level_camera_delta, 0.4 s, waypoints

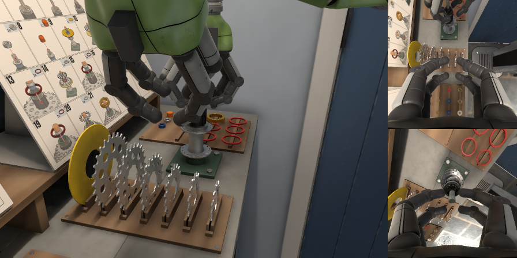R 14 181 503, 0 100 0, 96 0 28, 23, tips 18 -19 131, 18 19 131, -18 18 130, -18 -19 130. L -23 110 320, 13 85 52, 97 0 -24, 12, tips 18 14 147, 18 -14 146, -18 -14 146, -18 14 146. Base. Camera 300, 1 41 91, 100 -2 0

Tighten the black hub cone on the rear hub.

R512500510500393500497t500503500i500497500m500498500r500503500 L500500501t500500499i500500500m500500500r500500500 B500501500
